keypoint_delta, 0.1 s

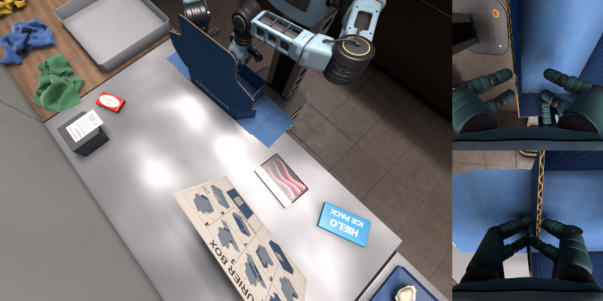R -108 727 621, 0 100 -1, 71 -1 -71, 0, tips 19 2 125, 19 15 128, -19 8 121, -19 -6 120. L 32 676 573, -8 99 7, -70 -1 -72, 40, tips 19 29 113, 19 -28 112, -19 -28 112, -19 29 113. Base. Camera 1577, -2 95 31, 100 2 0

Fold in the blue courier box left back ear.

R501503501495500498495500498t500517487i500484494m499491496r500509495 L516480465497500498483495520t500500500i500499501m500499501r500500500 B500500500
